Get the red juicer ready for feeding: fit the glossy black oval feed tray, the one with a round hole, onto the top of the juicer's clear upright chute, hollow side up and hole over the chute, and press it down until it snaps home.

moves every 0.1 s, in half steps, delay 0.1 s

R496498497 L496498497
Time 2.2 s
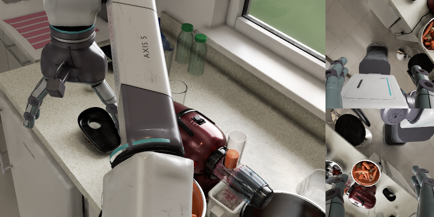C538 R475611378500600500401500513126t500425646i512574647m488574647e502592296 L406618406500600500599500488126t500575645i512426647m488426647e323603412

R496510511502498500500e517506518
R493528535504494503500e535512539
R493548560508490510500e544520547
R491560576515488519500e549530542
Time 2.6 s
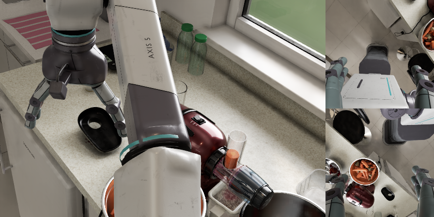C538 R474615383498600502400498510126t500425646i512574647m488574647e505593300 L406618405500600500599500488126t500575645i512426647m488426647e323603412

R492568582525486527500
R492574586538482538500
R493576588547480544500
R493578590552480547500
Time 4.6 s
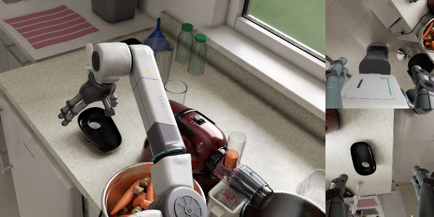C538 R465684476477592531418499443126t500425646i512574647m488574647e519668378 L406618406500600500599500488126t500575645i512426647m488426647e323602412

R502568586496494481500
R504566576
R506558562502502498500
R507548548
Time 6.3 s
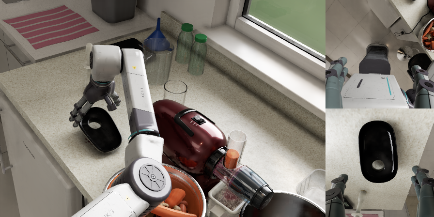C538 R466704500486595528420506440126t500425646i512574647m488574647e501669395 L406618406500600500599500488126t500575645i512426647m488426647e323602412

R497524507500498500500
R496542511
R493548513500498500500
R491544513500498500500
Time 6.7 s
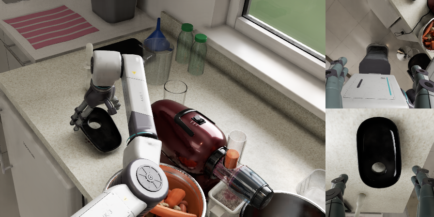C538 R466711502486595527420505440126t500425646i512574647m488574647e500670396 L406618406500600500599500488126t500575645i512426647m488426647e323602412

R492538509
R493524505
R496512501
hold
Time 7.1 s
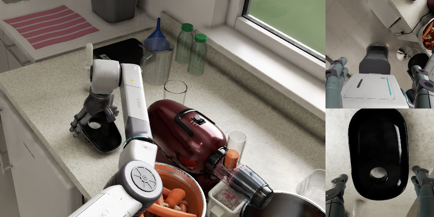C538 R465719504485595527421505439126t500425646i512574647m488574647e497673397 L406618406500600500599500488126t500575645i512426647m488426647e323602412

hold
hold
Rt500505500i500495500m500495500
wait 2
Rt500504500i500496500m500496500
Ri500496500m500496500
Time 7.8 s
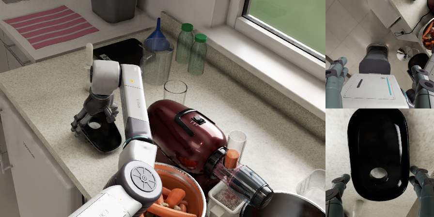C538 R465719504485595527421505439121t500430646i512569647m488569647e497673397 L406618406500600500599500488126t500575645i512426647m488426647e323602412

Rt500503500i500496500m500496500
Rt500503500i500496500m500496500
Rt500503500i500496500m500496500
Rt500503500i500496500m500496500
Rt500503500i500496500m500496500
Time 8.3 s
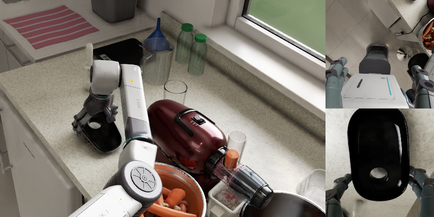C538 R465719504485595527421505439109t500436646i512561647m488561647e497673397 L406618406500600500599500488126t500575645i512426647m488426647e323602412

Rt500503500i500496500m500496500
Rt500503500i500496500m500496500
Rt500503500i500496500m500496500
Rt500503500i500496500m500496500
Rt500503500i500496500m500496500
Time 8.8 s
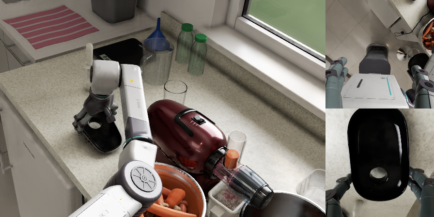C538 R465719504485595527421505439101t500439646i512557647m488557647e497673397 L406618406500600500599500488126t500575645i512426647m488426647e323602412

Rt500503500i500501500m500496500
Rt500499500i500500499m500501500
Rt500509501i500493501m500493501
Rt500521501i500483501m500485501
Rt500530499i500477500m500477500
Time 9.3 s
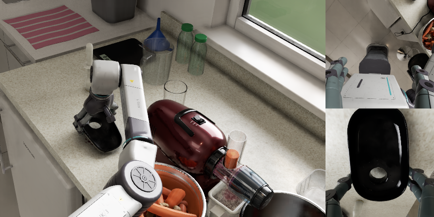C538 R465719504485595527421505439096t500442646i512556647m488555647e497673397 L406618406500600500599500488126t500575645i512426647m488426647e323602412

R496486497
R497468495t500528498i500476499m500476499
R499448496i500475500
R501430496496500497500t500526499m500475499
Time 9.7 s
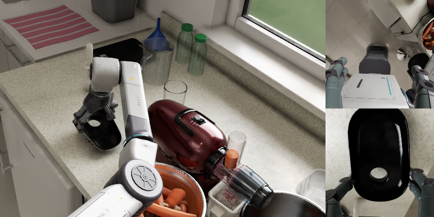C538 R465715504485595527421505439092t500445646i512555647m488555647e497672397 L406618406500600500599500488126t500575645i512426647m488426647e323602412

R501412494493500495500
R502396490491500494500
R509384485489500494500
R514382480487502493500
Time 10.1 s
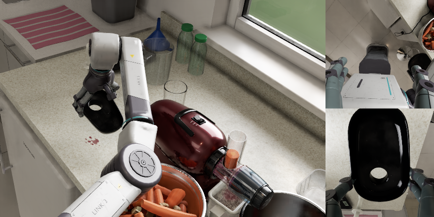C538 R466697503488597522421505439093t500445645i512556647m488554647e496664400 L406618406500600500599500488126t500575645i512426647m488426647e323602412

R521376474485504493500
R527384465483508493500
R535388456483510491500
R545394446483512491500
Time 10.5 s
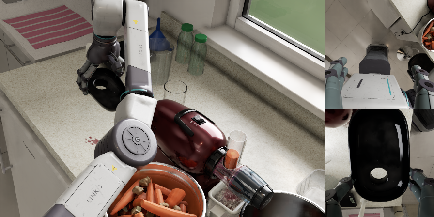C538 R472673497493599512419501442093t500445645i512556647m488554647e492649403 L406618406500600500599500488126t500575645i512426647m488426647e323602412

R555408437485514493500
R565420429487514493500e530446473
R570432422489514494500e550440453
R576446415494516497500e567448438 Le504504503
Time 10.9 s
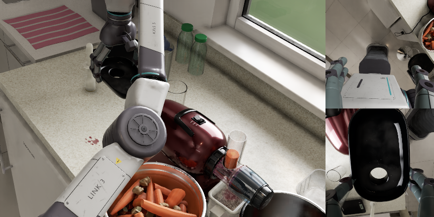C538 R484655483499600502414501450093t500445645i512556647m488554647e496637398 L406618406500600500599500488126t500575645i512426647m488426647e323602412

R578458411496516499500e573464427 Le502502502
R581468408498516500500e573476418
R581478410498514500500e565482419
R581486410500512500500e561490418
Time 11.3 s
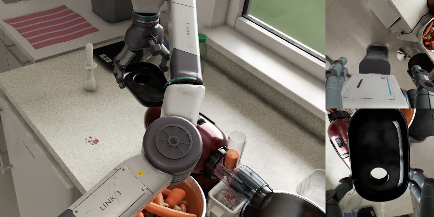C538 R501647465501600501408501460093t500445645i512556647m488554647e512629382 L406618405500600500599500488126t500575645i512426647m488426647e323602412

R578492411498512502500e554502423
R570492420498510502500e543500427
R558494432500506500500e532500439
R548498442500504500500e524502448
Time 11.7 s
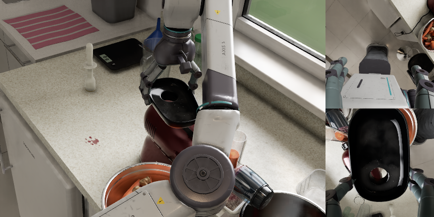C538 R517646447500600500406500467093t500445645i512556647m488554647e524628364 L406618406500600500599500488126t500575645i512426647m488426647e323602412

R532498459e514500468
R514496480
R501496494
hold
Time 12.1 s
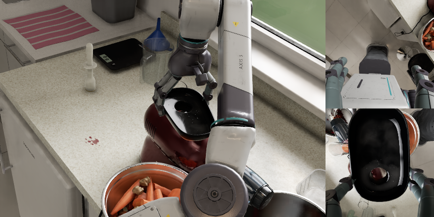C538 R523646441500600501405500468093t500445645i512556647m488554647e528628355 L406618405500600500599500488126t500575645i512426647m488426647e323602412

hold
hold
hold
hold
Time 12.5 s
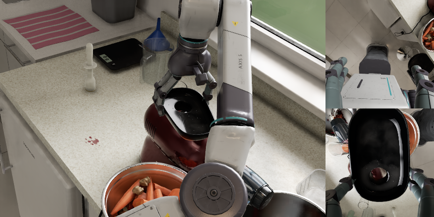C538 R523646441500600500405500468093t500445645i512556647m488554647e528628356 L406618406500600500599500488126t500575645i512426647m488426647e323603412

R494496497
R494496497
hold
hold
R528496493
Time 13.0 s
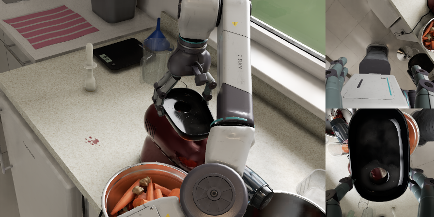C538 R523646441500600500405500468093t500445645i512556647m488554647e528628356 L406618406500600500599500488126t500575645i512426647m488426647e323602412

R561496489498500498500
R588498486e499494494
R598500486e498492500
R600502487e497496504
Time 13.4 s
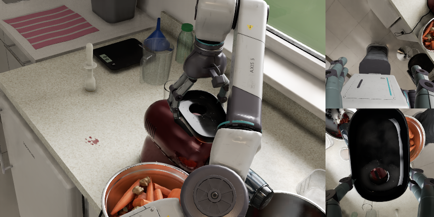C538 R534647439500600499405500468093t500445645i512556647m488554647e529628354 L406618406500600500599500488126t500575645i512426647m488426647e323603412

R592506487498498498500
R573512490
R551516491
R528518493
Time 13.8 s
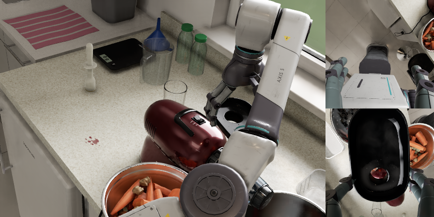C538 R554649437500600499406500467093t500445645i512556647m488554647e528628355 L406618406500600500599500488126t500575645i512426647m488426647e323603412

R507512495
R496504497
hold
hold
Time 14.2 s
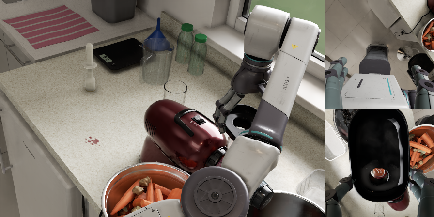C538 R558652436501600499406500467093t500445645i512556647m488554647e529629354 L406618406500600500599500488126t500575645i512426647m488426647e323603412

hold
hold
R496498499500500498500
R498500502
R498504500
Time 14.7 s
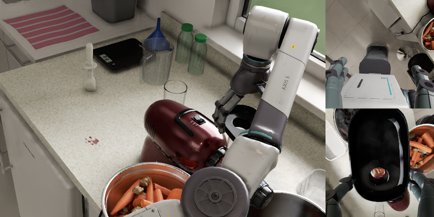C538 R558653437502600499406501467093t500445645i512556647m488554647e529629354 L406618406500600500599500488126t500575645i512426647m488426647e323603412

R496506499
R496506497
R496504497
R496506497
